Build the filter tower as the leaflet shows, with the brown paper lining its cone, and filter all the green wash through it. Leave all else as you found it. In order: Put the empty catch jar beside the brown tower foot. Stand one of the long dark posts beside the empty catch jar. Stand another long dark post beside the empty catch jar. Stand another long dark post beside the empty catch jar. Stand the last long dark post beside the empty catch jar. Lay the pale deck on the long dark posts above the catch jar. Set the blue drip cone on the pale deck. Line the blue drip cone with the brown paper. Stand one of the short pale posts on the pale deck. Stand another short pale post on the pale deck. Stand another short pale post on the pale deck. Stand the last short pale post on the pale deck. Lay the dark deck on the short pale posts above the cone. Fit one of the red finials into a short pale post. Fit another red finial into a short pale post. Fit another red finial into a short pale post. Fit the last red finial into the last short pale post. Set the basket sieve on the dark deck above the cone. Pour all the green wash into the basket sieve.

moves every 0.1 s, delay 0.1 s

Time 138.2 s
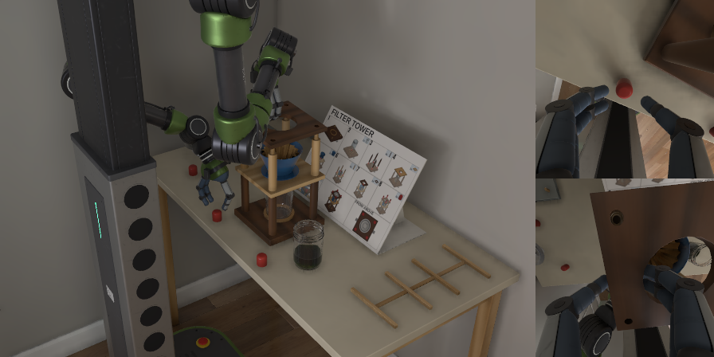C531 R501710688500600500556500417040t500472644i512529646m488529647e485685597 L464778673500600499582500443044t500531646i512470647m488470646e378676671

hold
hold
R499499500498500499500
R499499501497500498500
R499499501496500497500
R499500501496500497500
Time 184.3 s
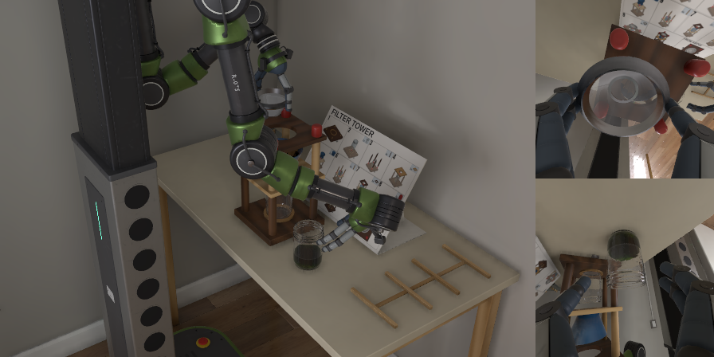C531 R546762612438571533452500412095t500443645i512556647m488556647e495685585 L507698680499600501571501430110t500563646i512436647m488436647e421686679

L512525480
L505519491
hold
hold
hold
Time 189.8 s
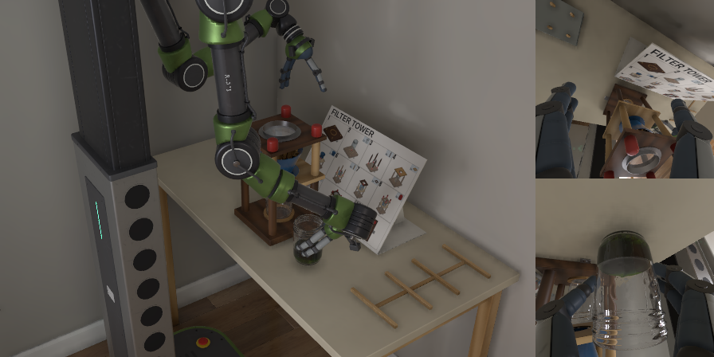C531 R532771620439572533452500412071t500456645i512544646m488545646e484686587 L530707730513599489578483440126t500575645i512426647m488426647e443681697

R500424512501495497500
R501422516502494497500
R502422520502492496500 L499500500
R502423524503491495500
R502425527503490494500
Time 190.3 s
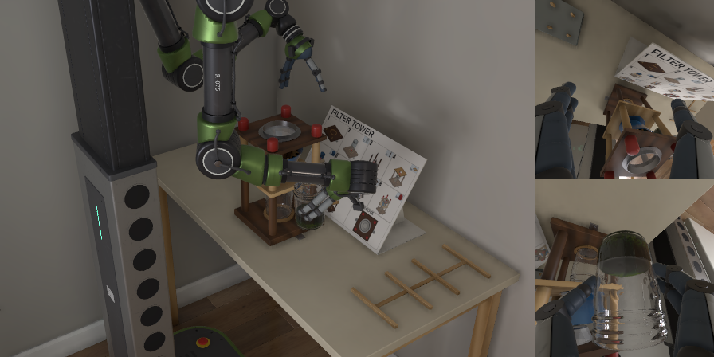C531 R533741625440574530459503409071t500456645i512544646m488545646e474686586 L529707730513599489578483440126t500575645i512426647m488426647e443681697

R502426529503490493500
R501426530504489492500
R501426531504489491500
R499427533505489490500
R497430537505489489500
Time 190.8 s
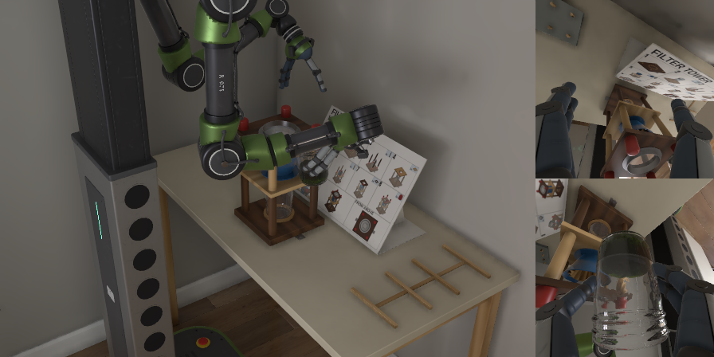C531 R534716635444579525472510405071t500456645i512544646m488545646e476686586 L530707731513599489578483440126t500575645i512426647m488426647e443681697

R495435543506489488500
R492441551506489488500
R491448557506489487500
R491454564506488487500
R491464568506488486500
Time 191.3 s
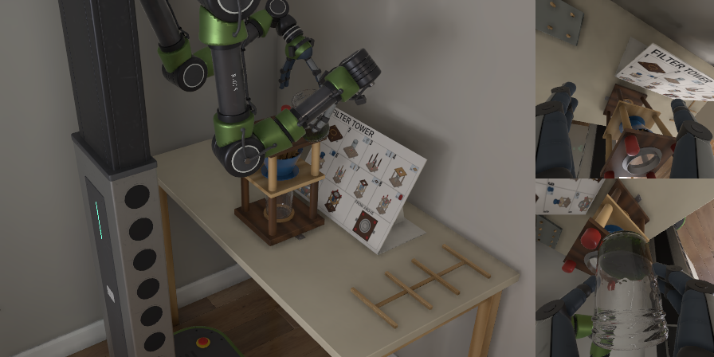C531 R533692652454586522488519402071t500457645i512544646m488545646e486686589 L530707730513599489578483440126t500575645i512426647m488426647e443681697

R491475572507488485500
R492490570507488485500
R493506562506490485500
R494518547505492488500
R496524529
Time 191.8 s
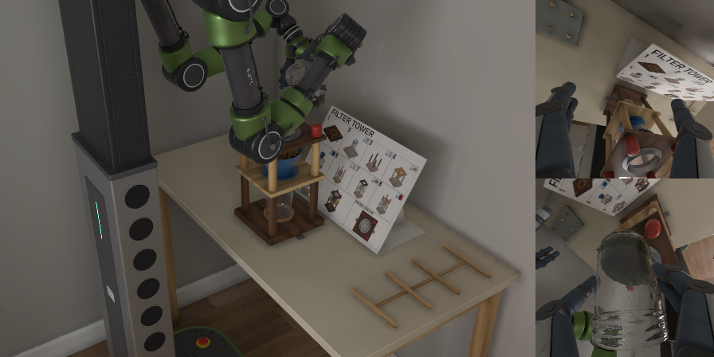C531 R530684678467592522508526404071t500457645i512544646m488545646e496684600 L530707731513599489578483440126t500575645i512426647m488426647e443681697

R498522514
R499515504502499498500
R500508500
hold
hold
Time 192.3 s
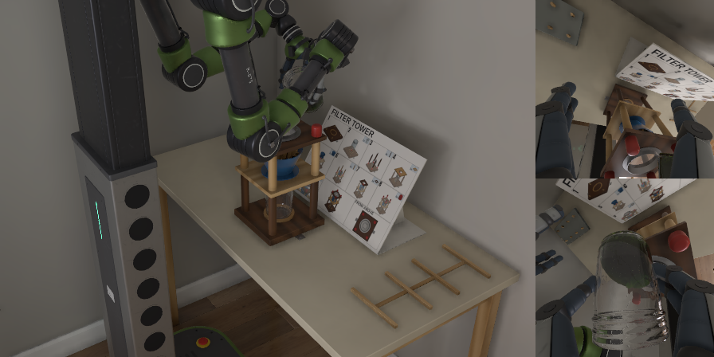C531 R529691686472593524515528405071t500457645i512544646m488545646e494684600 L529707731513599489578483440126t500575645i512426647m488426647e443681697

hold
hold
R499498499
hold
R499498498 L499499498
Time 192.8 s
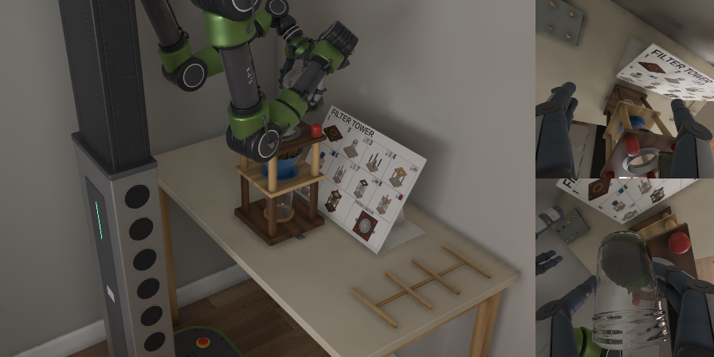C531 R530692686473593524515529405071t500457645i512544646m488545646e494684600 L529707731513599489578483440126t500575645i512426647m488426647e443681697

hold
L500499498
hold
hold
hold
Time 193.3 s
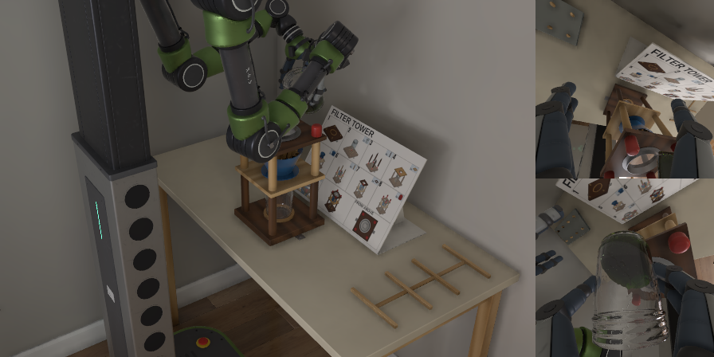C531 R530691686473593524515529405071t500457645i512544646m488545646e494684600 L530707730513599489578483440126t500575645i512426647m488426647e443681696

hold
hold
hold
hold
hold
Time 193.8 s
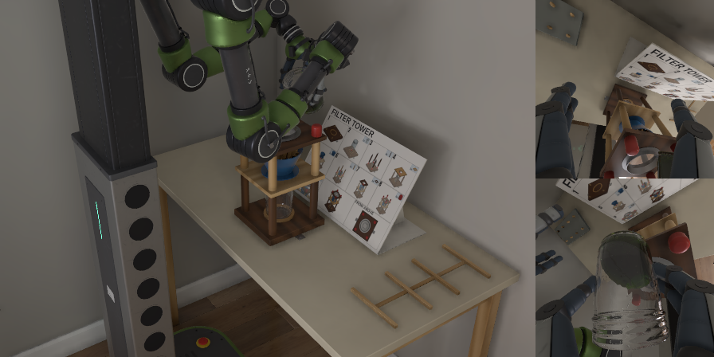C531 R530691686473593524515529405071t500457645i512544646m488545646e494684600 L530707730513599489578483440126t500575645i512426647m488426647e443681697

hold
hold
hold
hold
hold
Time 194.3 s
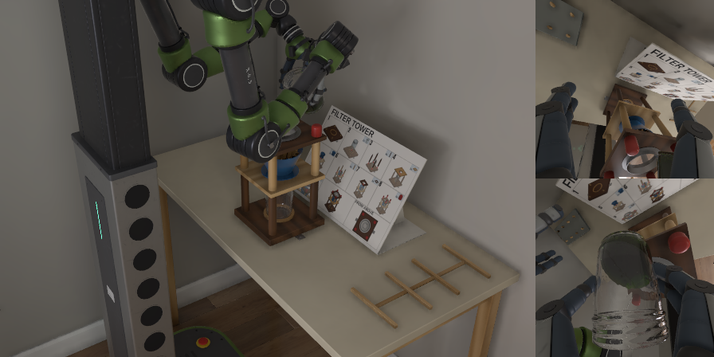C531 R530691686473593524515529405071t500457645i512544646m488545646e494684600 L530707730513599489578483440126t500575645i512426647m488426647e443681697

hold
hold
hold
hold
hold
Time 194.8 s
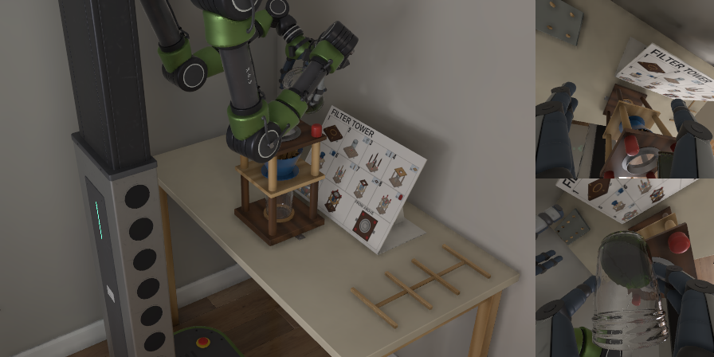C531 R530691686473593524515529405071t500457645i512544646m488545646e494684600 L530707730513599489578483440126t500575645i512426647m488426647e443681697

hold
hold
hold
hold
hold
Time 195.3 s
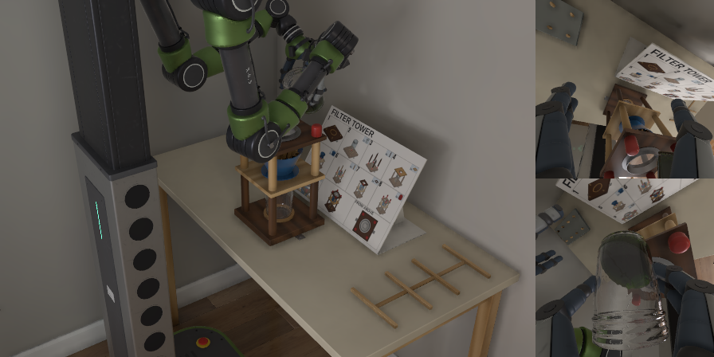C531 R530691686473593524515529405071t500457645i512544646m488545646e494684600 L530707730513599489578483440126t500575645i512426647m488426647e443681697

hold
hold
hold
hold
hold
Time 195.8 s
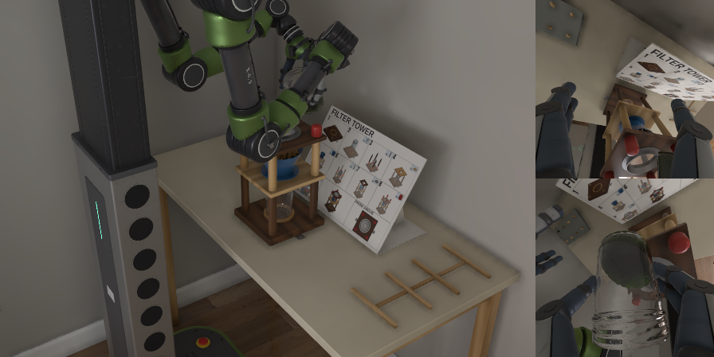C531 R530691686473593524515529405071t500457645i512544646m488545646e494684600 L530707730513599489578483440126t500575645i512426647m488426647e443681697

hold
hold
hold
hold
hold
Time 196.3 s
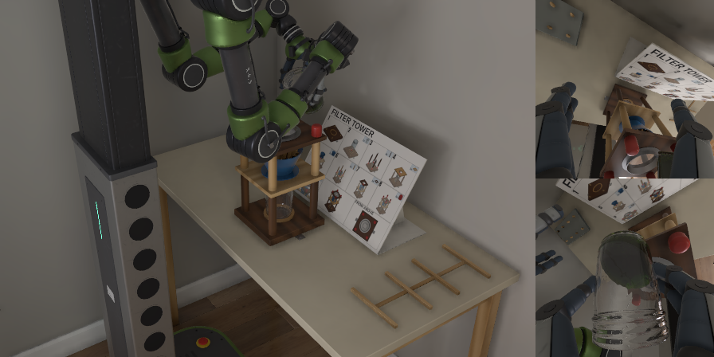C531 R530691686473593524515529405071t500457645i512544646m488545646e494684600 L530707730513599489578483440126t500575645i512426647m488426647e443681697

hold
hold
hold
hold
hold
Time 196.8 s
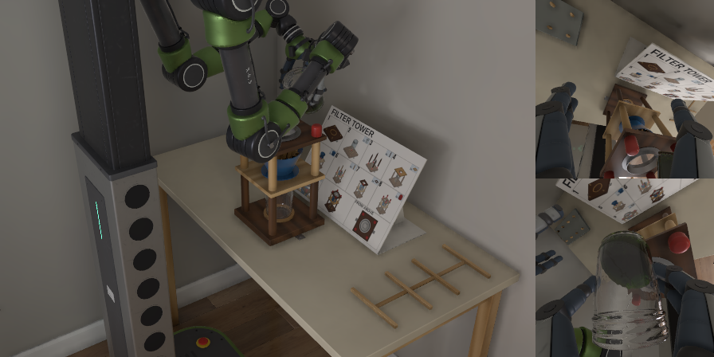C531 R530691686473593524515529405071t500457645i512544646m488545646e494684600 L530707730513599489578483440126t500575645i512426647m488426647e443681697

hold
hold
hold
hold
R501502499502501496500
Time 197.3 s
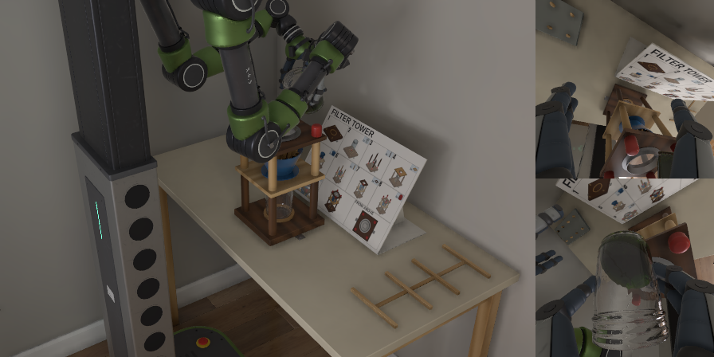C531 R530691686473593524515529405071t500457645i512544646m488545646e494684600 L530707730513599489578483440126t500575645i512426647m488426647e443681697

R503507500504501492500
R502514500508501487500
R501517500511501484500
R500517499512501482500
R499515498513500481500
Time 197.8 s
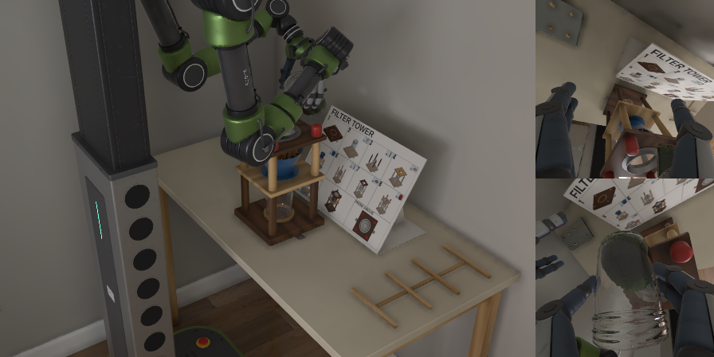C531 R531695686483594530517533407071t500457645i512544646m488545646e490685596 L530707730513599489578483440126t500575645i512426647m488426647e443681697

R499512497512500481500
R498509497512500482500 L499499499
R497507497510500484500
R497505497509500487500
R497503497508500489500
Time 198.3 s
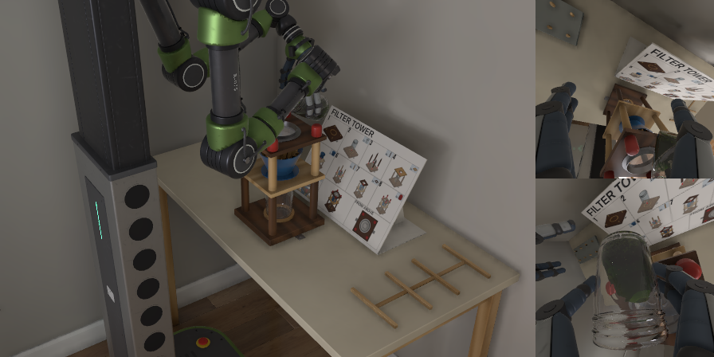C531 R531700686505589544526542413071t500457645i512544646m488545646e479686584 L530707730513599489578483440126t500575645i512426647m488426647e443681697

R498502498507500490500
R498501498506500492500
R497501498505500493500
R497500498504500494500
R497500498504500495500
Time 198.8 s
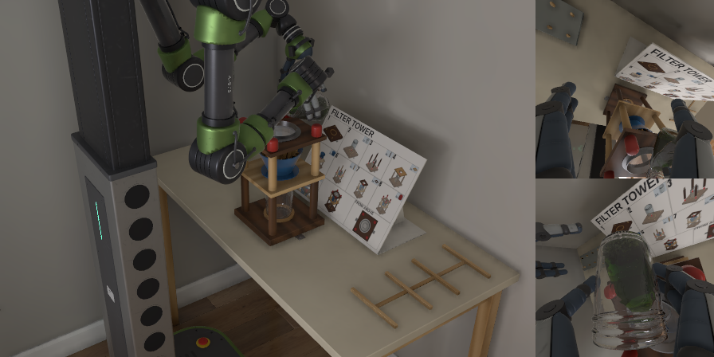C531 R531702686516584552532546417071t500457645i512544646m488545646e474685578 L530707730513599489578483440126t500575645i512426647m488426647e443681697

R498500498504500495500
R498500498504500495500
R498499498503500495500
R497498498503500495500
R498497498504500494500
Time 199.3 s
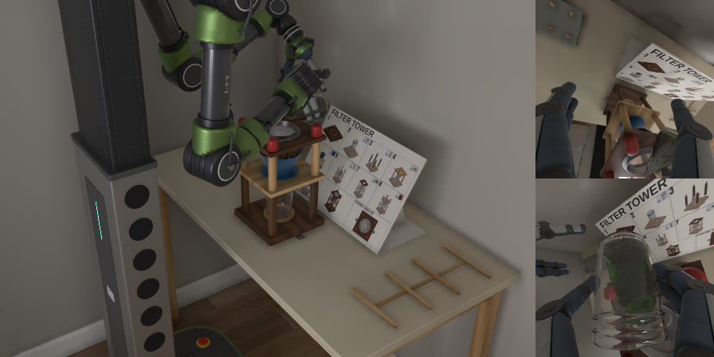C531 R530702686521580556535547419071t500457645i512544646m488545646e471685574 L530707730513599489578483440126t500575645i512426647m488426647e443681697

R497496498504500494500
R497496497504500494500
R497495497504500495500
R497495498504500495500
R497496498503500495500
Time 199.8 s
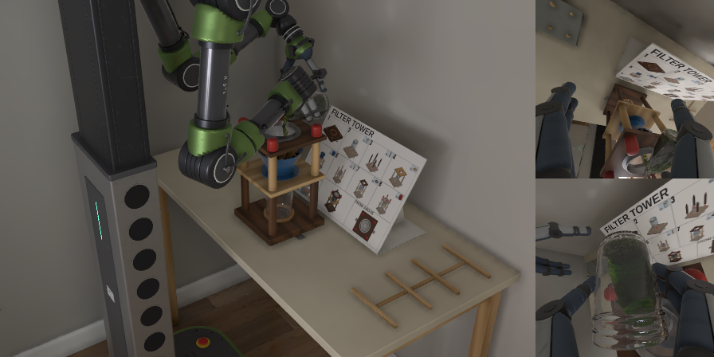C531 R530701685527576560538548421071t500457645i512544646m488545646e469684571 L530707730513599489578483440126t500575645i512426647m488426647e443681697

R497496498503500495500
R497496498503500495500
R498495497504500495500
R497495497504500495500
R497496497504500495500
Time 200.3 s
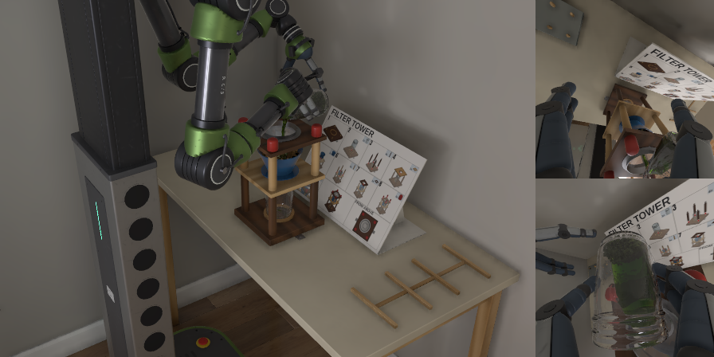C531 R529700685532571563541549423071t500457645i512544646m488545646e468683568 L530707730513599489578483440126t500575645i512426647m488426647e443681697

R497496498504500494500
R497496498504500494500
R497496498504500494500
R497496497503500495500
R497495497503500495500
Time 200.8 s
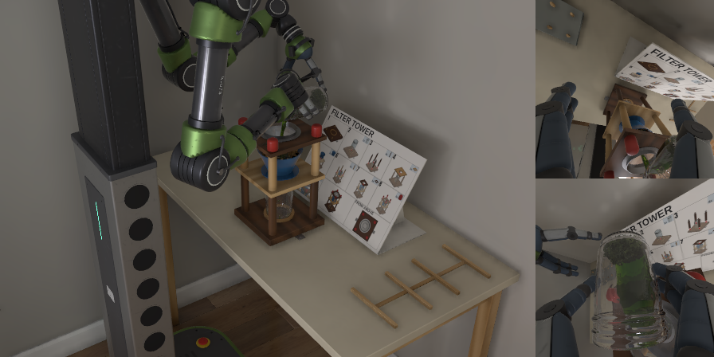C531 R529699685537565566545550426071t500457645i512544646m488545646e466682565 L530707730513599489578483440126t500575645i512426647m488426647e443681697

R497495497503500495500
R496496498504500495500
R496496498504500495500
R496497497504500495500
R497496497504500494500
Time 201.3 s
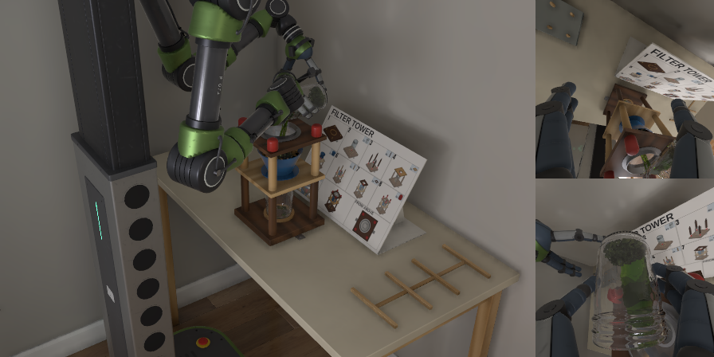C531 R528697684541560569548550428071t500457645i512544646m488545646e464681562 L530707730513599489578483440126t500575645i512426647m488426647e443681697

R497496497504500494500
R497496497504500494500
R496497497504500495500
R496497497504500494500
R495496497505500493500
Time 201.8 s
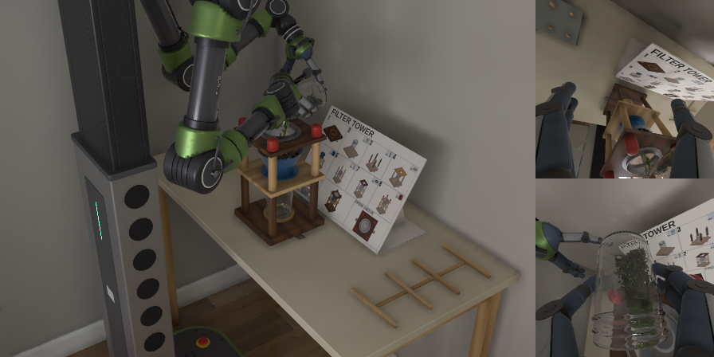C531 R527696684545553572552550430071t500457645i512544646m488545646e463680559 L530707730513599489578483440126t500575645i512426647m488426647e443681697

R494494497506500491500
R493493496507500490500
R492492495508500488500
R492491494509500487500
R490490493510500485500
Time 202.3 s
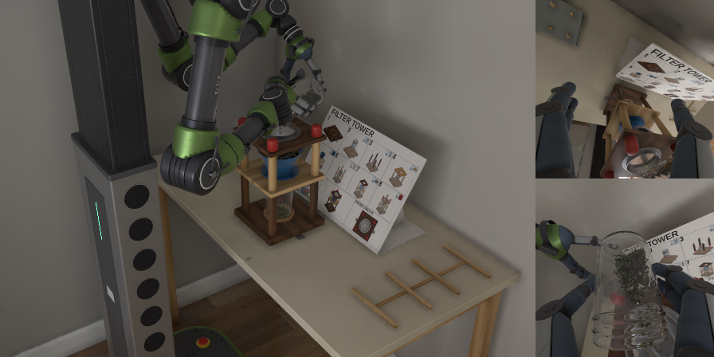C531 R525694683550542575557549434071t500457645i512544646m488545646e462678555 L530707730513599489578483440126t500575645i512426647m488426647e443681697

R489490492512500483500
R488490492513500481500
R488490491513500480500
R488490491513501480500
R488491490513501481500
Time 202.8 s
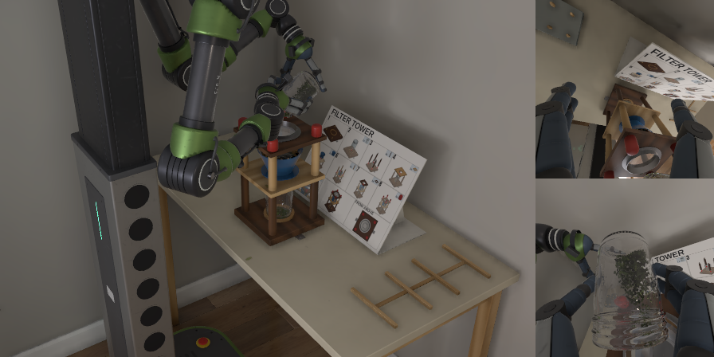C531 R522690680557519580568544441071t500457645i512544646m488545646e462676550 L530707730513599489578483440126t500575645i512426647m488426647e443681697

R488493491512501482500
R490493492511501484500
R491495493509500486500
R493497495507500489500
R495498496505500493500
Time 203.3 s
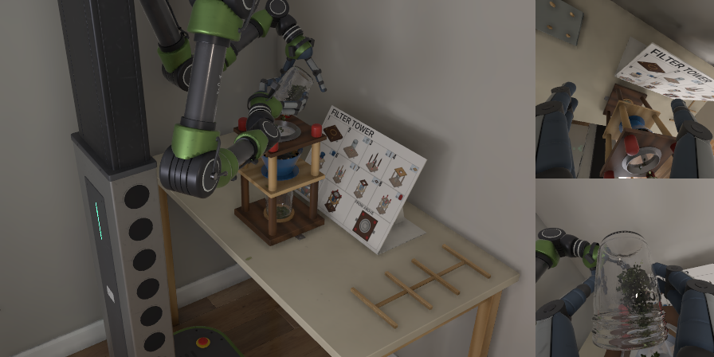C531 R518687677559494581577536447071t500457645i512544646m488545646e463675547 L530707730513599489578483440126t500575645i512426647m488426647e443681697

hold
hold
hold
hold
R499499500
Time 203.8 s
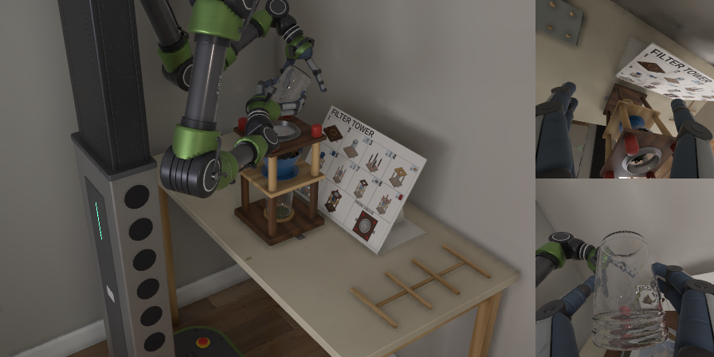C531 R517687677558487580579534448071t500457645i512544646m488545646e463675547 L530707730513599489578483440126t500575645i512426647m488426647e443681697

hold
hold
hold
R499499500
hold
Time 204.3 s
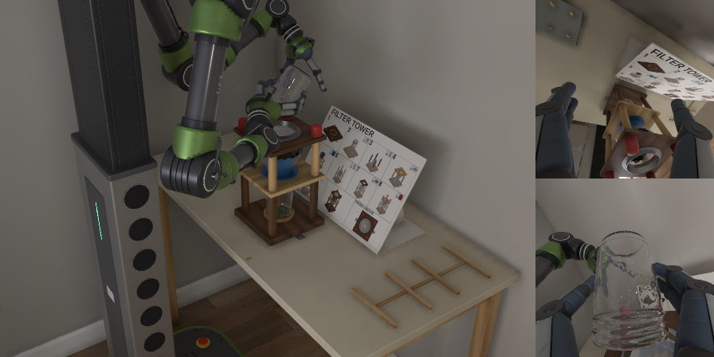C531 R517687677558487580579534448071t500457645i512544646m488545646e463676548 L530707730513599489578483440126t500575645i512426647m488426647e443681697

hold
hold
hold
hold
R501500501498500502500
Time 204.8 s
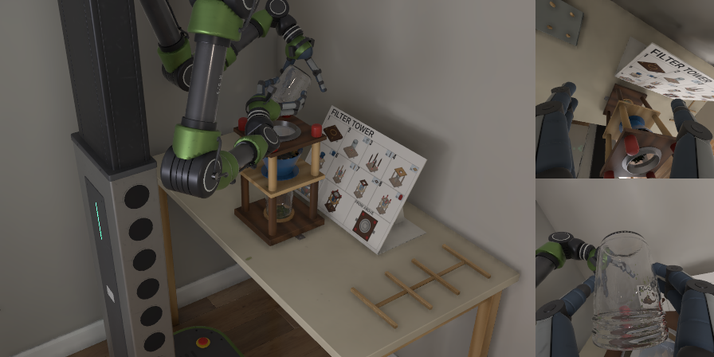C531 R517687677558487580579534448071t500457645i512544646m488545646e463676548 L530707730513599489578483440126t500575645i512426647m488426647e443681697

R503501502496500506500
R506502504492500511500
R508503506490500515500
R510504507488500518500
R512506508486500520500
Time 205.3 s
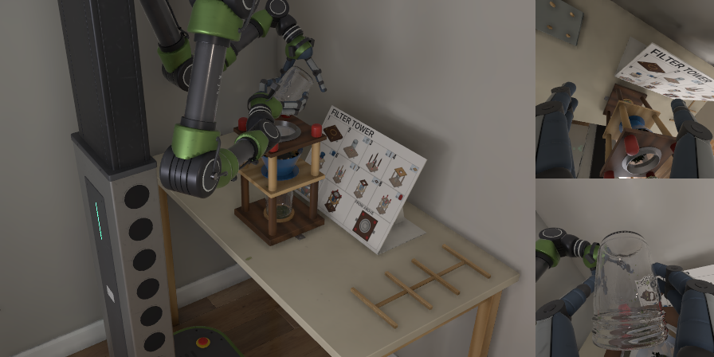C531 R518688678559498581576537446071t500457645i512544646m488545646e463675548 L530707730513599489578483440126t500575645i512426647m488426647e443681697

R513508508486500521500
R513509508485500522500
R513510508485501523500
R513511507485501523500
R512512507485501523500
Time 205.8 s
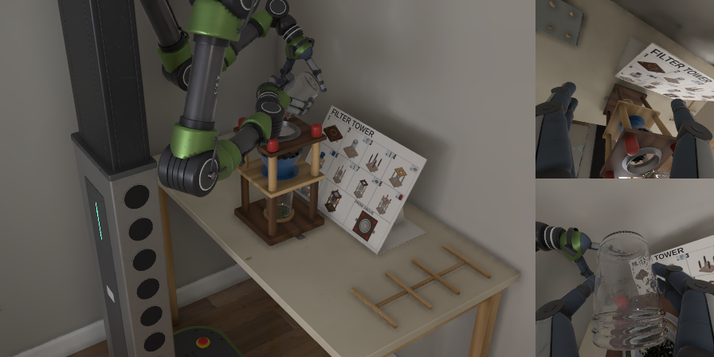C531 R523692682555528579565546439071t500457645i512544646m488545646e462677552 L530707730513599489578483440126t500575645i512426647m488426647e443681697

R511512506485501523500
R510511506484501523500
R510511505484501522500
R510512504484501522500
R509512504484501523500
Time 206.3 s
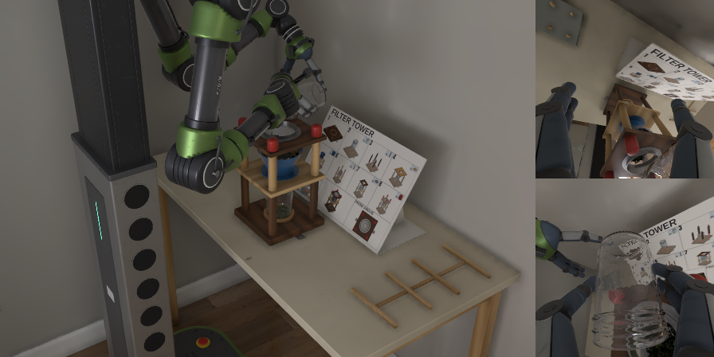C531 R527697685542558570550550429071t500457645i512544646m488545646e464681562 L530707730513599489578483440126t500575645i512426647m488426647e443681697

R508510503485500523500
R507507503485500523500
R505502503485500522500
R505496502485501521500
R505487499489501517500
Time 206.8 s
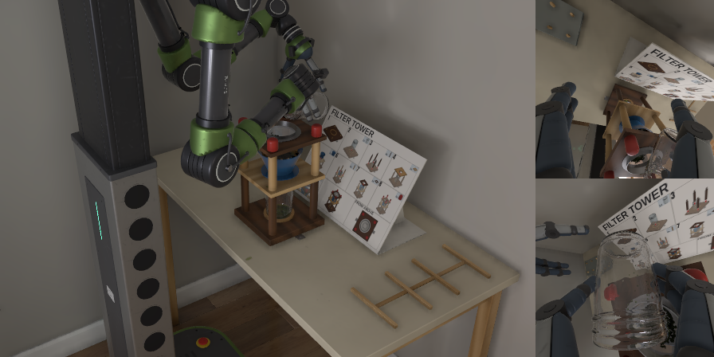C531 R530702686521580556535547419071t500457645i512544646m488545646e472685575 L530707730513599489578483440126t500575645i512426647m488426647e443681697

R509479494493502512500
R519473484495504511500
R532472473495506513500
R542479462494508517500
R547490454494510520500
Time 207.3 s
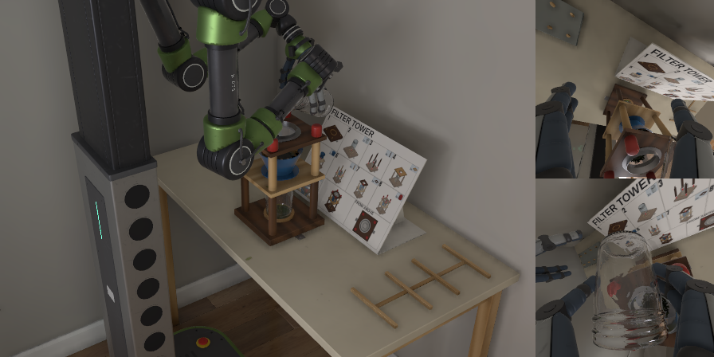C531 R535695683506589546523544413071t500457645i512544646m488545646e479686585 L530707730513599489578483440126t500575645i512426647m488426647e443681697

R546506449494511521500
R540521447494511521500
R528535447493511521500
R515545448493510520500
R502553451494510519500
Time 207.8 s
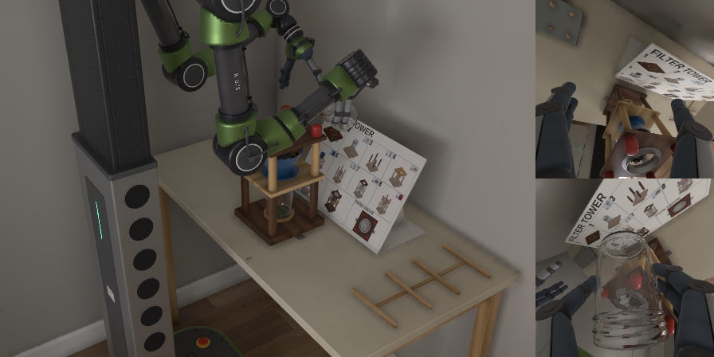C531 R551698665487591540499540408071t500457645i512544646m488545646e486686589 L530707730513599489578483440126t500575645i512426647m488426647e443681697

R491556454494509518500
R484559458494509517500
R479559460494508517500
R477560461495508517500
R476560461495508517500
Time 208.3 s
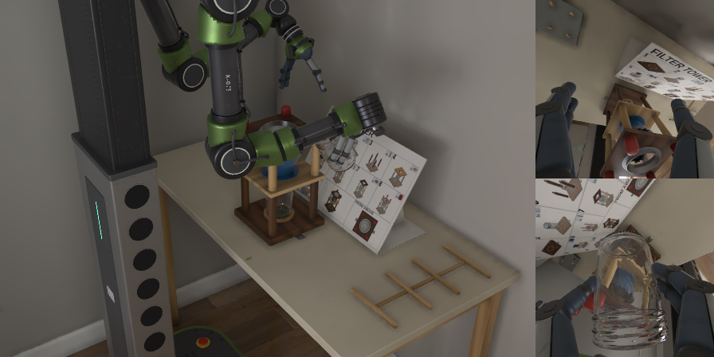C531 R549719647470589535479530407071t500457645i512544646m488545646e480686586 L530707730513599489578483440126t500575645i512426647m488426647e443681697

R477560461495508517500
R478560462494508517500
R478561462494508517500
R478562464494508517500
R479563465494508517500
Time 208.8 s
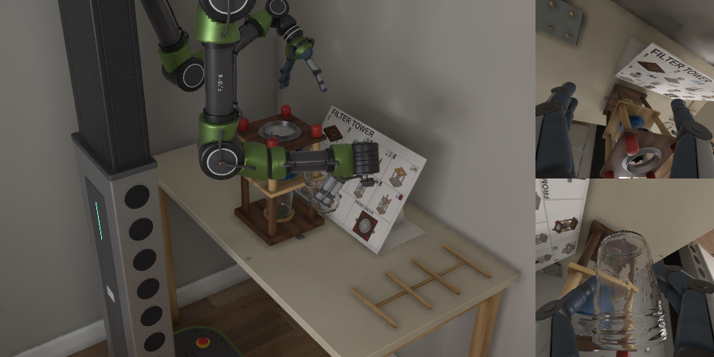C531 R540743633454582534464517408071t500457645i512544646m488545646e475686586 L530707730513599489578483440126t500575645i512426647m488426647e443681697

R481563468494507516500
R483559473495505514500
R487553479496504511500
R491543486
R495533492
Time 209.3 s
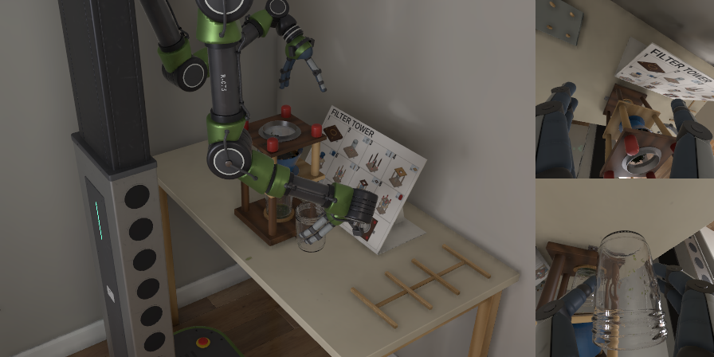C531 R533768621439572534453502412071t500457645i512544646m488545646e484686587 L530707730513599489578483440126t500575645i512426647m488426647e443681697

R497520496499501501500
hold
hold
hold
hold
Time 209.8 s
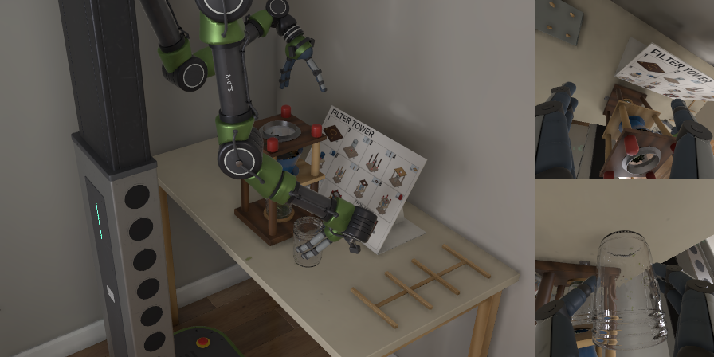C531 R532775619438571534452500412071t500457645i512544646m488545646e487686586 L530707730513599489578483440126t500575645i512426647m488426647e443681697

hold
hold
hold
hold
hold
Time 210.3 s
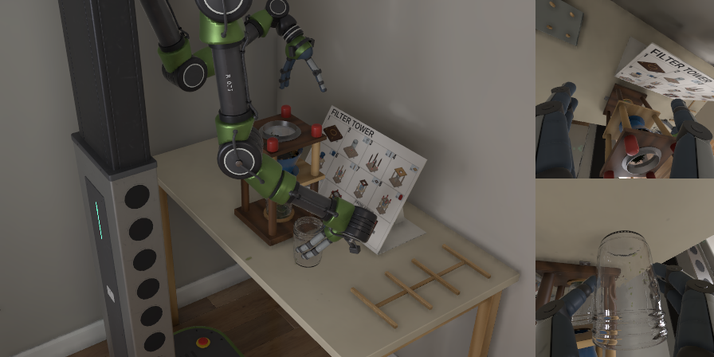C531 R532775619438571534452500412071t500457645i512544646m488545646e487686586 L530707730513599489578483440126t500575645i512426647m488426647e443681697

hold
hold
hold
hold
hold
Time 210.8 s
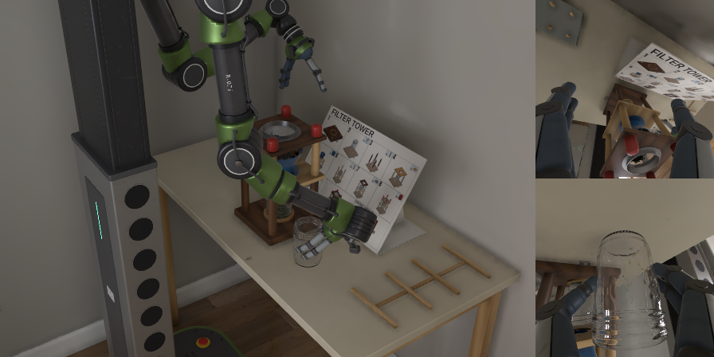C531 R532775619438571534452500412071t500457645i512544646m488545646e487686586 L530707730513599489578483440126t500575645i512426647m488426647e443681697

hold
hold
hold
hold
hold
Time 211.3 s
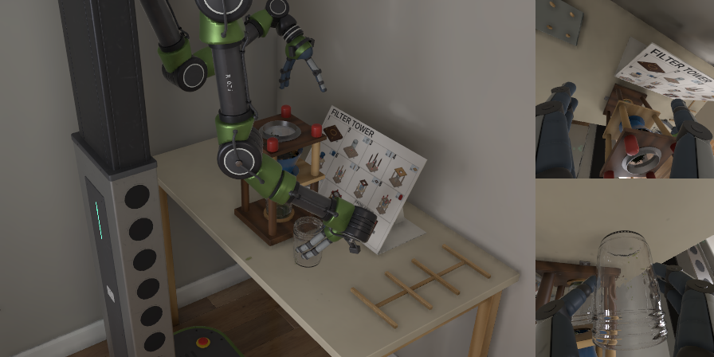C531 R532775619438571534452500412071t500457645i512544646m488545646e487686586 L530707730513599489578483440126t500575645i512426647m488426647e443681697

hold
hold
hold
hold
hold
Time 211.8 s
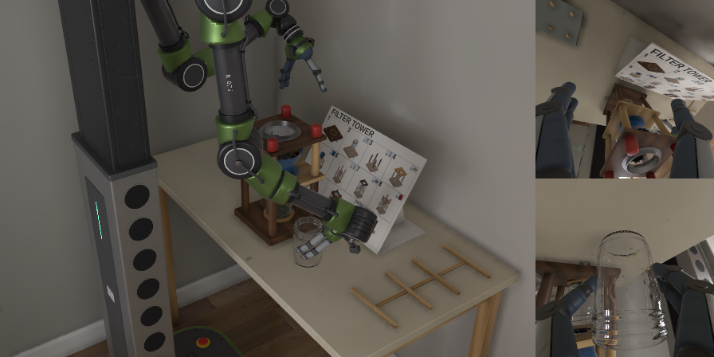C531 R532775619438571534452500412071t500457645i512544646m488545646e487686586 L530707730513599489578483440126t500575645i512426647m488426647e443681697

hold
hold
hold
hold
hold
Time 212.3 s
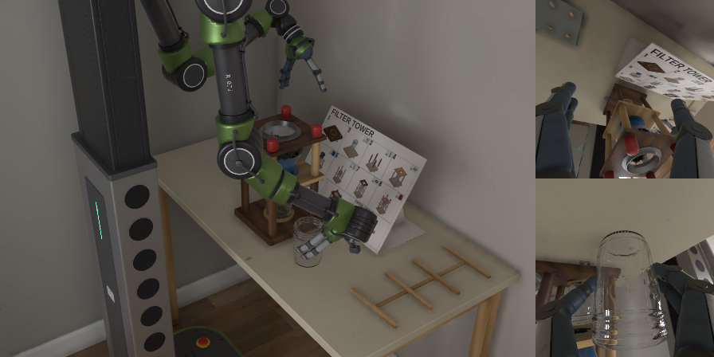C531 R532775619438571534452500412071t500457645i512544646m488545646e487686586 L530707730513599489578483440126t500575645i512426647m488426647e443681697

hold
hold
hold
hold
R500502501499500499500
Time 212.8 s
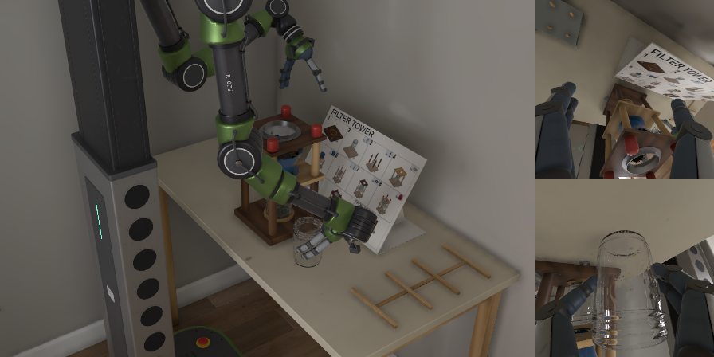C531 R532775619438571534452500412071t500457645i512544646m488545646e487686586 L530707730513599489578483440126t500575645i512426647m488426647e443681697

R500505501499500498500
R500507501
R499507500t500527495i500478497m500478497
R500505500t500509499i500492500m500492500
R499504500t500499500i500501500m500501500
